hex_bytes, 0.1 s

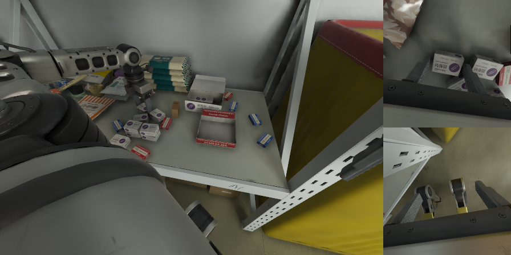R 271 193 55, 0 100 0, 69 0 -73, 110. L -207 381 498, 0 100 0, 78 0 -63, 68. Base. Head 47 46. Camera 921, 0 72 70, 100 0 0

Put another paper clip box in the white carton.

8008008008008008000008027FF808800800800627800800800800800
